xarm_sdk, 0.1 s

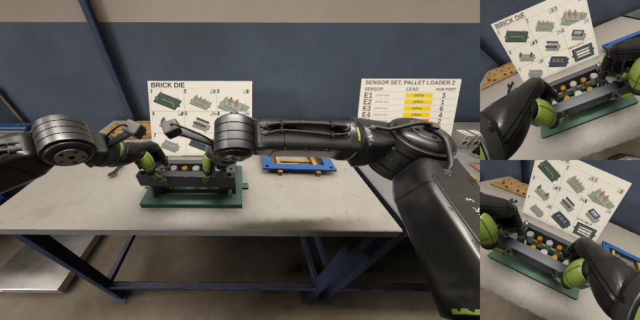R 449 95 118, -2 33 -94, 100 4 0, 6, tips 16 33 124, 15 63 125, 7 45 63, -10 43 56, -22 42 51. L 451 206 118, 2 -33 -94, -100 -3 -1, 7, tips 15 -32 124, 16 -62 125, 7 -45 63, -10 -43 56, -22 -42 51. Base. Camera 110 3 442, 78 0 -62, 0 -100 0
right.set_servo_cartesian([448.8, 95.4, 118.4, -179.8, -19.6, 92.2])
right.set_gripper_position(52)
right.move_thumb(15.9, 33.0, 123.5)
right.move_index(15.2, 63.1, 125.0)
right.move_middle(6.7, 44.8, 63.0)
right.move_ring(-10.3, 42.8, 55.7)
right.move_little(-22.2, 42.0, 50.7)
left.set_servo_cartesian([451.4, 206.2, 118.2, -179.2, -19.6, -88.3])
left.set_gripper_position(58)
left.move_thumb(15.1, -31.6, 124.3)
left.move_index(15.8, -61.6, 125.3)
left.move_middle(6.9, -44.7, 63.0)
left.move_ring(-10.3, -42.8, 56.0)
left.move_little(-22.0, -42.0, 50.9)
base.move(0.0, 0.0, 0.0)

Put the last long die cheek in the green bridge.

right.set_servo_cartesian([451.0, 92.2, 118.2, -180.3, -19.2, 92.7])
right.set_gripper_position(0)
right.move_thumb(18.0, 68.4, 104.8)
right.move_index(22.3, 27.4, 105.7)
right.move_ring(-10.7, 42.2, 56.2)
right.move_little(-21.8, 42.1, 50.8)
left.set_servo_cartesian([451.7, 207.1, 118.0, -178.7, -19.7, -87.6])
left.set_gripper_position(0)
left.move_thumb(23.2, -70.7, 104.2)
left.move_index(23.3, -24.8, 104.3)
left.move_middle(6.9, -44.8, 63.1)
left.move_ring(-10.6, -42.3, 56.0)
left.move_little(-21.6, -42.0, 50.8)
base.move(0.0, -0.1, 0.0)
